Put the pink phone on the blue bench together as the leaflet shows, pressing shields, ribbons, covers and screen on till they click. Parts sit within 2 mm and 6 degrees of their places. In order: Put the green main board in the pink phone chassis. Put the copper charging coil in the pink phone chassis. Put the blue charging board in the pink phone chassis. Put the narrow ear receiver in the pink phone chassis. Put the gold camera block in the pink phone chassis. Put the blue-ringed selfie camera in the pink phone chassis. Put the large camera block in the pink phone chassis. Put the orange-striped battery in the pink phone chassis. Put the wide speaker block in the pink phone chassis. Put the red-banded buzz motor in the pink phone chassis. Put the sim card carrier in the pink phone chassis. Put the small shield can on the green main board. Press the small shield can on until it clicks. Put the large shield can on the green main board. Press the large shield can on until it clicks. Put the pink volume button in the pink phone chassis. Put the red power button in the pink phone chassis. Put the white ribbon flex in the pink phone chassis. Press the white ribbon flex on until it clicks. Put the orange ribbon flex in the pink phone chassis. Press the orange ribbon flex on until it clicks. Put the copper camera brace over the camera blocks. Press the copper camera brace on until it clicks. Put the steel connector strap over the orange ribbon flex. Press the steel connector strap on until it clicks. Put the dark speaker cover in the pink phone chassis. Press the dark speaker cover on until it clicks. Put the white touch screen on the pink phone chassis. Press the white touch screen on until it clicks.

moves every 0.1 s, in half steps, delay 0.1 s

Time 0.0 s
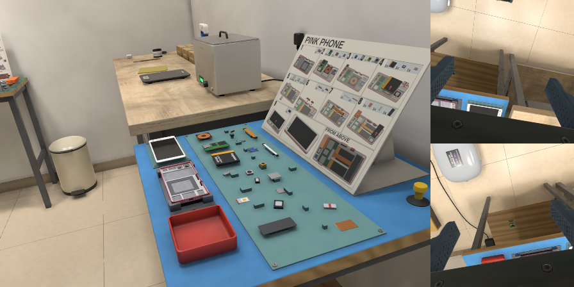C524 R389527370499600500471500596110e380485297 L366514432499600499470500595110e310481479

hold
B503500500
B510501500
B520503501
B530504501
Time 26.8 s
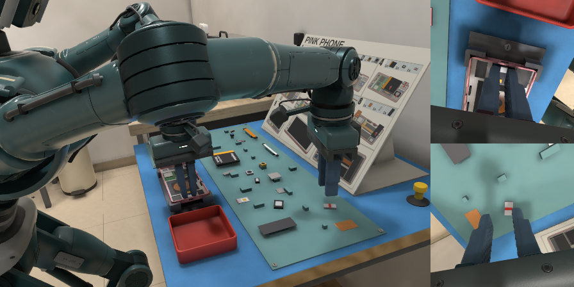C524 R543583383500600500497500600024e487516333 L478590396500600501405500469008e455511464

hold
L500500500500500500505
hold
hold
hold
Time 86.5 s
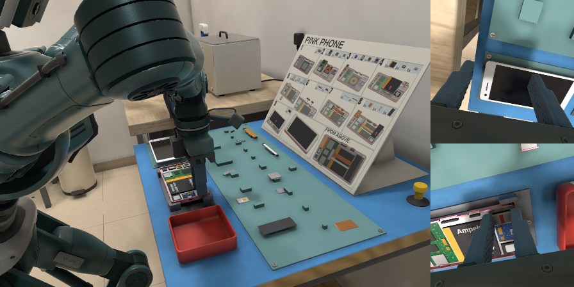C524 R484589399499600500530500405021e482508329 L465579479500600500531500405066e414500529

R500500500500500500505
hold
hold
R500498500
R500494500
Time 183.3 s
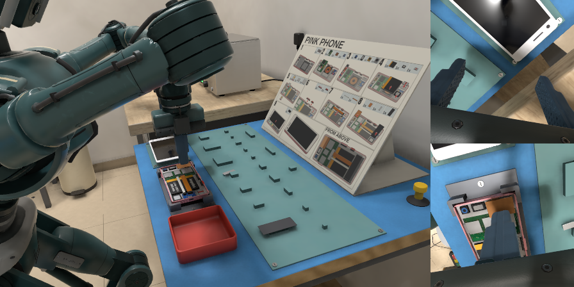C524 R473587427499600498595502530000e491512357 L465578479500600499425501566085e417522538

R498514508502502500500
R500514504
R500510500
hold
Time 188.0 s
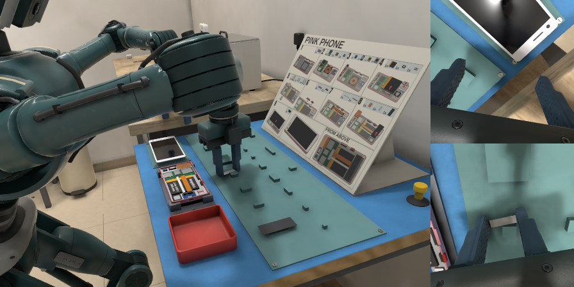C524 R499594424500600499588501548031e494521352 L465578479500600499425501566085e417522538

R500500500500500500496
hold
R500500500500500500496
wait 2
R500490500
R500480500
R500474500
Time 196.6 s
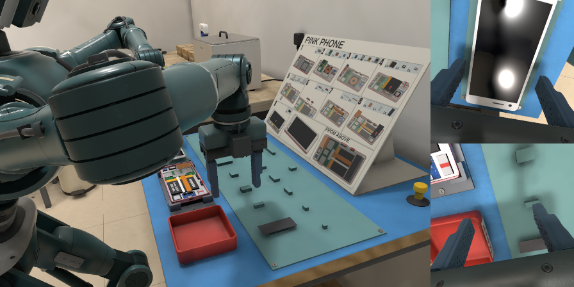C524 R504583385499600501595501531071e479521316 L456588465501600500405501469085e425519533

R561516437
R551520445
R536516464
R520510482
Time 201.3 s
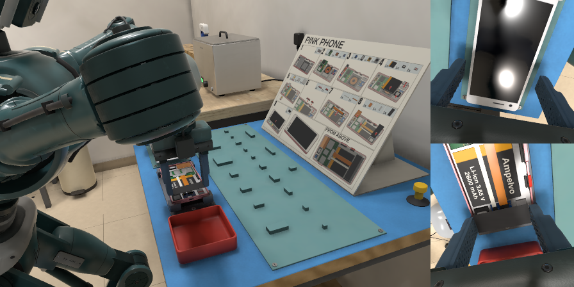C524 R478587397500600499595500530063e483516324 L456588465501600500405501469085e425519533

R500512502
R500512502502500500500
R502508500
R500506500
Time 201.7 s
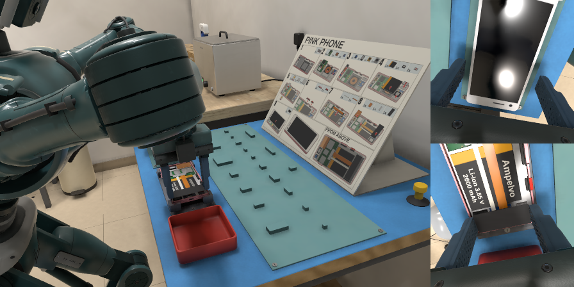C524 R478589397500600500595500530063e484517324 L456588465501600500405501469085e425519533

R500504500
hold
hold
R500500500500500500510
R500500500500500500505
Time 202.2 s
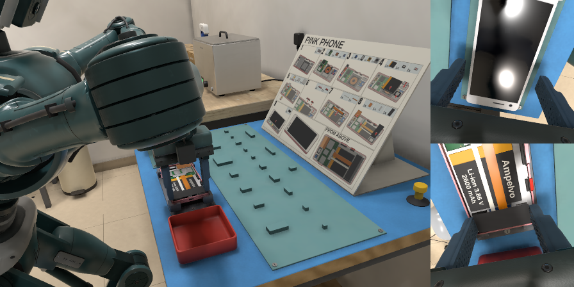C524 R478589397500600500595500530066e484518324 L456588465501600500405501469085e425519533

hold
hold
R500498500
R500494500
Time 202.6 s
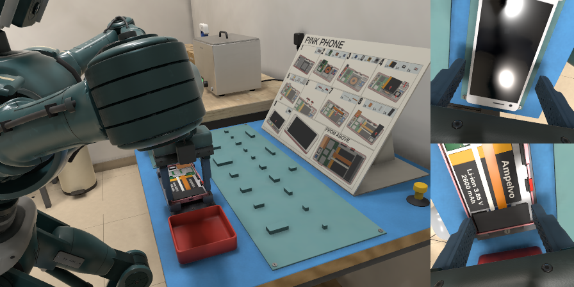C524 R478589397500600500595500530068e484518324 L456588465501600500405501469085e425519533

R500490500
R500486500
R500488500
hold
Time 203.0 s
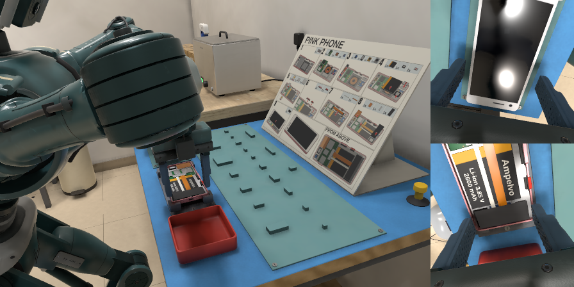C524 R478587397500600500595500530068e483517324 L456588465501600500405501469085e425519533

hold
hold
R500500500500500500460
R500500500500500500460
R500500500500500500460
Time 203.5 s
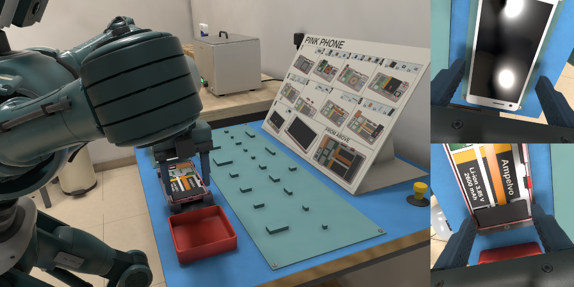C524 R478587397500600500595500530058e483517324 L456588465501600500405501469085e425519533

R500500500500500500460
R500500500500500500460
R500500500500500500460
hold
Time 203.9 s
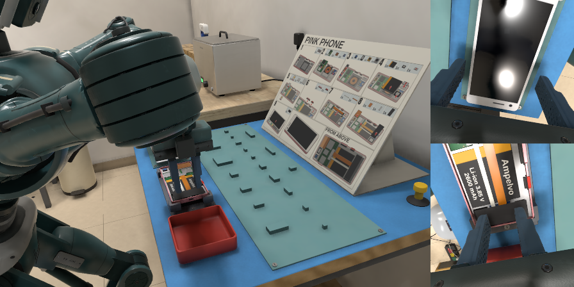C524 R478587397500600500595500530026e483517324 L456588465501600500405501469085e425519533

hold
hold
hold
R500504500
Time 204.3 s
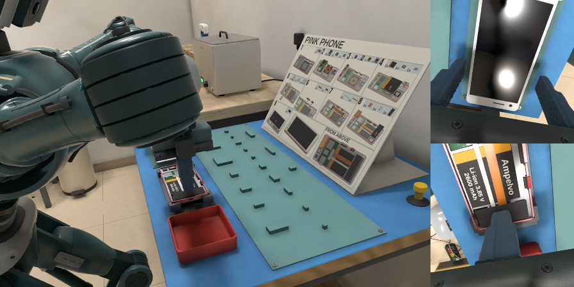C524 R478587397500600500595500530000e483517324 L456588465501600500405501469085e425519533

R500510498500500502500
R500514498
R502514500
R500510500
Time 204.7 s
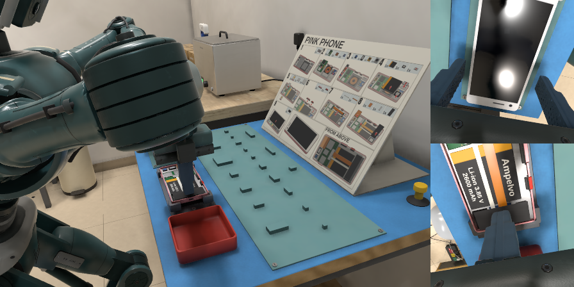C524 R478589397499600500595501530000e483518324 L456588465501600500405501469085e425519533

R500504500
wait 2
R500512500
R500518500
R500524500
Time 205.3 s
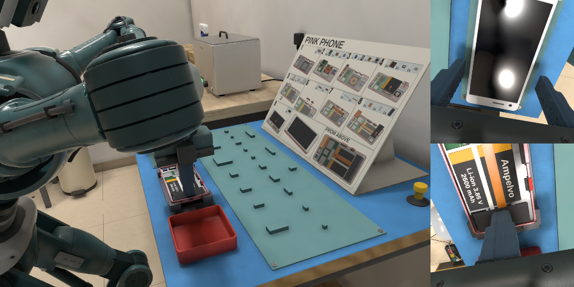C524 R478589397499600500595501530000e484518324 L456588465501600500405501469085e425519533

R500526500
R500528500
R500526500
R500516500
R500506500e498494500
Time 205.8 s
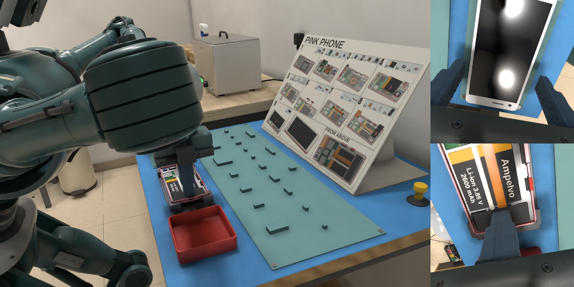C524 R478590397500600500595500530000e484519324 L456588465501600500405501469085e425519533

R500504500e498494500
hold
L500500500
hold
R500504500 L500502500
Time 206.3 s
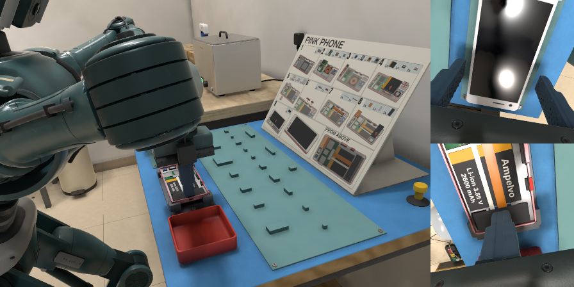C524 R478589397499600500595501530000e483518324 L456588465501600500405501469085e425519533

R500500500 L500510502
R500494498 L502516502
R504490492 L502516502500498500500
R512486484 L500512502
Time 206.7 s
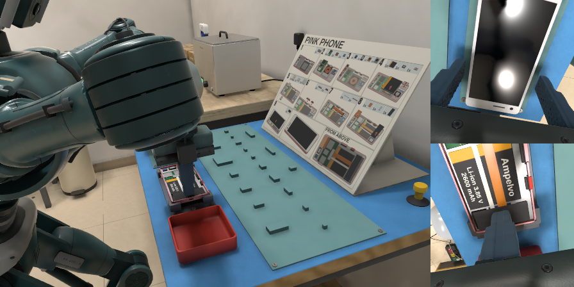C524 R478589397499600500595501530000e483518324 L456590465501600500405501469085e425520533

R522480470 L500508500
R532474454 L500506500
R539472442 L500504500
R543476434 L500502500500500500496
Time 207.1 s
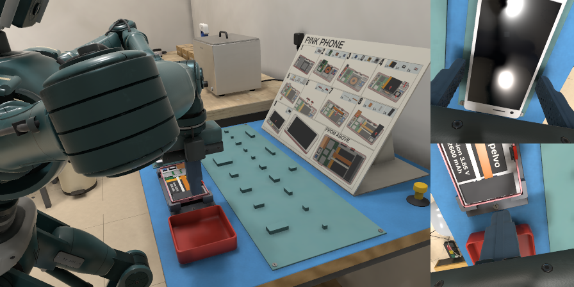C524 R484584389499600501595501530000e478519316 L456592466501600500405500468085e425521533

R545480430
R547484428
R547488428498500498500e462520462 L500500500500500500496
R547492428e464516468
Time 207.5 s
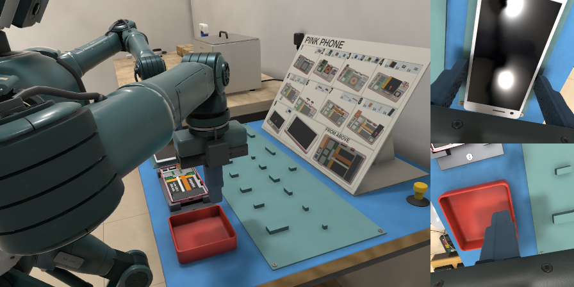C524 R495579372499600501595500531000e466526301 L456592466501600500405500468078e425521533

R541496436 L500500500500500500496
R537498446498500500500
R526500462 L500500500500500500496
R514502478
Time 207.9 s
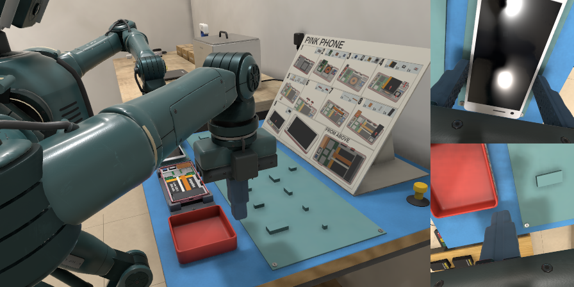C524 R503578361499600501595500531000e462529298 L456592465501600500405500468077e425521533

R506500490 L500500500
R502500498
L500500500500500500505
hold
L500498500
L500484500
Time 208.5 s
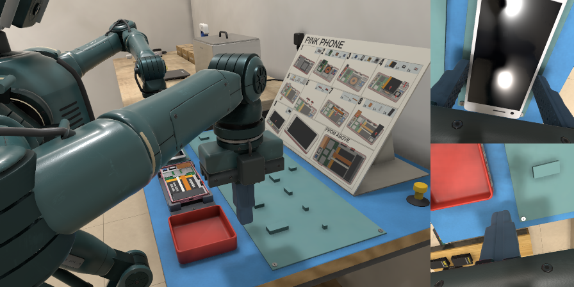C524 R504579359500600500595500531000e461530297 L456592466501600500405500468077e425521533

L502470498
L504466484
L506466468
L511468444e542468456
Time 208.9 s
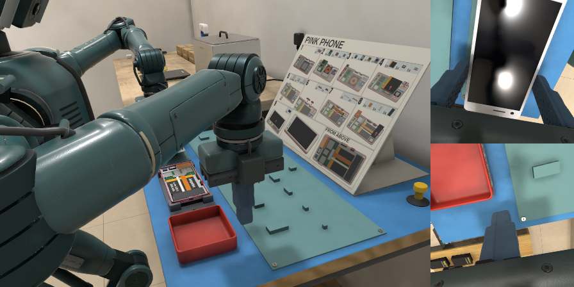C524 R504579359500600500595500531000e461530297 L457587464501600499405500468077e425519532

L515474424e557468439
L517482412e563476429
L515492410e561486425
L515498410e557492421
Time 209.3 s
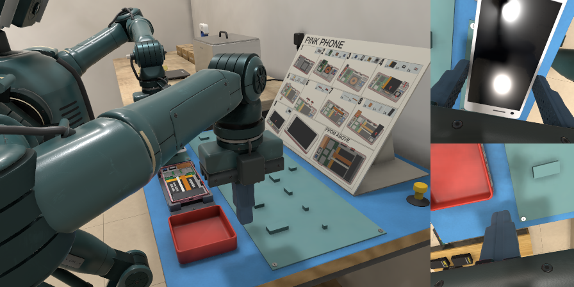C524 R504579359500600500595500531000e461529297 L460581446500600500405500468077e440512515

L517502412e551496419
L517508410498502500500e545498418
L517512412
L513516424
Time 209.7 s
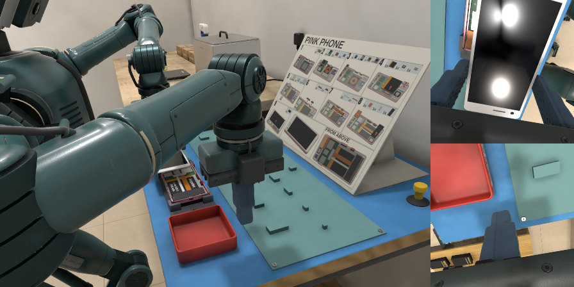C524 R504579359500600500595500531000e461530297 L463582429500600500405500469077e448511501

L511518436
L508516458
L506510478
L502504490
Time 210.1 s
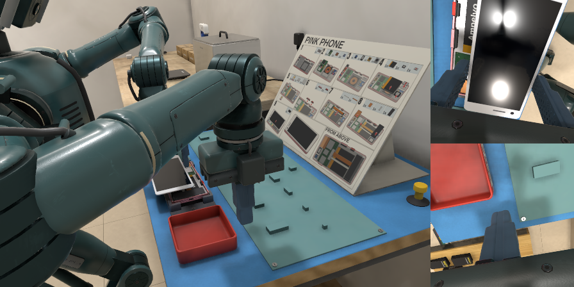C524 R504579359500600500595500531000e461530297 L465585415500600500405499469077e454513488

hold
L500500500
hold
L502500502
L508504504
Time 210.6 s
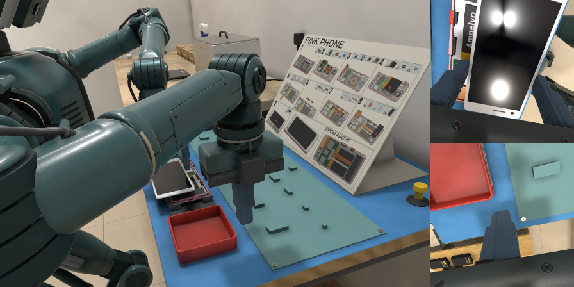C524 R504579359500600500595500531000e461530297 L465586413500600499405500469077e455514487

L514506506502500500500
L518508508
L520510508
L520510508500502498500
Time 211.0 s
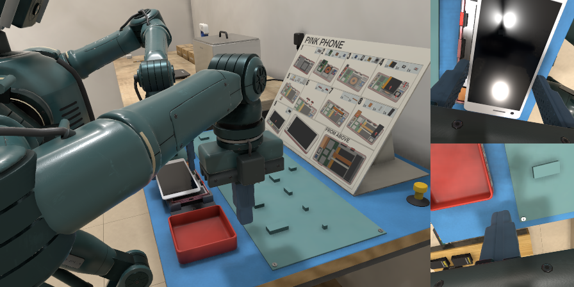C524 R504579359500600500595500531000e461530297 L469587415500600500405500469077e455515487

L520510508
L512508504
L504504502
L500504502
